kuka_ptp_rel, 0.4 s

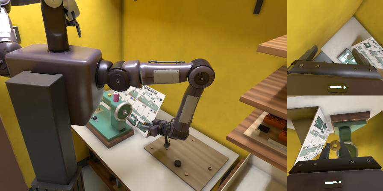R joints 0 101 -89 113 48 37 -126, 260 -332 153, 60 70 -39, -76 65 0, 33. L joints 147 27 -129 79 -74 34 136, 601 213 554, 39 -1 -92, -1 -100 0, 110. Torso joints 808. Base. Camera -601 -372 822, 87 7 -48, 11 -99 6

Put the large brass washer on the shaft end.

R: PTP_REL {A1 -1.59, A2 -10.95, A3 -4.35, A4 -3.28, A5 16.47, A6 6.48, A7 1.35}
R: GRIP(0.0)
